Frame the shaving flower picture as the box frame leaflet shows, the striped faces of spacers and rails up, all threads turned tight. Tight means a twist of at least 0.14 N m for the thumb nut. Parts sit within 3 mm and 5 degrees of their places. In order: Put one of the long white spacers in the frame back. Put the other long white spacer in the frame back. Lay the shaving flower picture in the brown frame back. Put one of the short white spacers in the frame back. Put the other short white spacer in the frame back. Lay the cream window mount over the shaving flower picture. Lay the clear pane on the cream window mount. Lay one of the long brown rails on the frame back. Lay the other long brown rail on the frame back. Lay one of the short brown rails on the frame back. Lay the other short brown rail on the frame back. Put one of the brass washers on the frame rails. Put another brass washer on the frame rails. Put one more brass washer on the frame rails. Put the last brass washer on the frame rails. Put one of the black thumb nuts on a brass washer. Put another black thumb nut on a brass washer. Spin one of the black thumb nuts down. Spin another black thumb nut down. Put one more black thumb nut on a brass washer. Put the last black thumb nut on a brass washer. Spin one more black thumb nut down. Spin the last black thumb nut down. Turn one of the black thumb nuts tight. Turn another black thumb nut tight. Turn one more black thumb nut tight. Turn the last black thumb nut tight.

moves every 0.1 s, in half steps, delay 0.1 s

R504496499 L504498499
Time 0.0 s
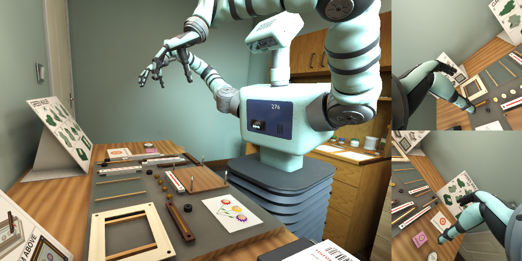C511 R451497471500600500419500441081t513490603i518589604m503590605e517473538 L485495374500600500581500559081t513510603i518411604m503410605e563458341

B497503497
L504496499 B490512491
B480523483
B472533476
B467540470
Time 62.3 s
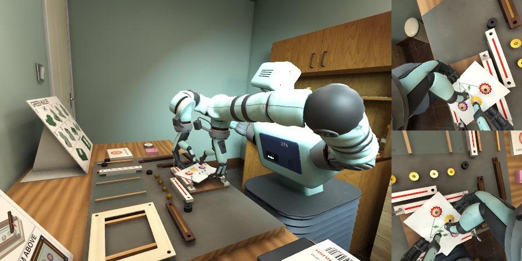C511 R496564408556576467437564544039t513515604i518566605m504566605e494510487 L511564398451577541437436544040t513486604i517433605m504433606e562508336

R506482499i499498500 L498482502i500503500m499503499
R506470499i499497500m500497500 L500470502e505484505
R504458499m500496500 L502458502i500504500
R504454499500496500500i500497500m500495499 L503454504500496502500m500504499
R503460495500490500500i500497500m500494499 L503458506500488502500i501504500
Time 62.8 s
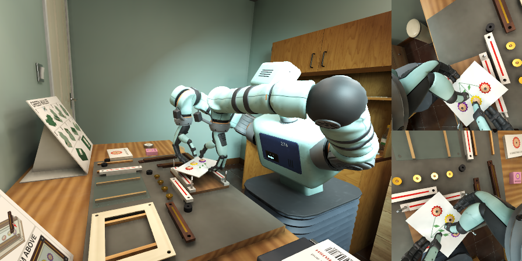C511 R496556408556577468436564543040t513514604i517566605m503568606e496506487 L511556399450577540437436544040t513486604i517434605m503434605e564503337

R503474491500482500500i500497500m500494499 L503472508500482502500i501504500m500504500
R500488490500476498500i500497500m500494499 L504486510502476500500
R502494489500472498500m500493499 L504494511502470500500i500505500m501504500
R502496489498470500500i500496500 L506496511500470502500
R504496489498468500500m500492499 L506496511500470502500i500505499m501505499
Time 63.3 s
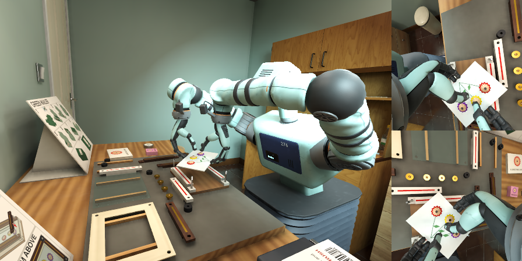C511 R495553406561577481428564528039t513514604i517565606m503566605e497504483 L512553400442577528428436528039t513486604i518435606m503434606e564501339

R506496489500468500500 L504496513500470502500
R506498489500470498500i501497499 L502498514500470502500i499504499m500505499
R506500489500470498500 L502498512500470502500
R506500489500470498500m501492498 L500500512500470502500m500505499
R508500488500470500500 L500500512500470502500
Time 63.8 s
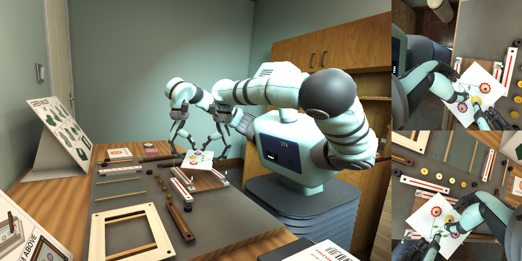C511 R495553404564577498424564508038t513514604i518564605m503566606e498504478 L513553402437577512423436508039t513486604i518435605m503435605e562501341

R508504490500472500500 L500500512500472502500
R509506492500476498500 L500504510500476502500
R509516494500482498500i500499500 L499514508500482502500m500505499
R508524497500488498500 L499524504500488502500
R508528499500494498500m500493499 L496528503500494502500m500506499
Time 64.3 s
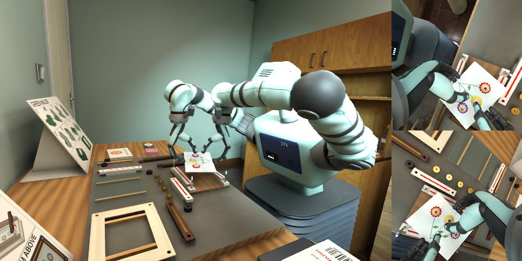C511 R496556402563577512424564491037t513514604i518563605m504565605e498505474 L514556404436577498423436492039t513486604i518435605m503435605e559501344

R508528501i499499500 L496526501i500504500
R508518501i499500500 L498514500500498502500
hold
Lm501506499
R507498503i500501500
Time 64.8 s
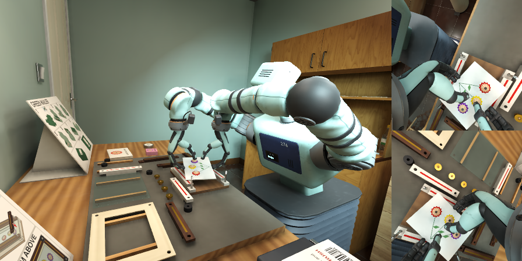C511 R496560402563577513424564490038t513514604i517564605m503566605e497507474 L514560404436577497424436490038t513486604i518435605m503435605e558504344

Rm500491498 Li500504500
R506502501 L498502500
R508506501 L498506498500502502500m500505499
R509510503502502500500 L498510498
R507510503 L498510498500502502500
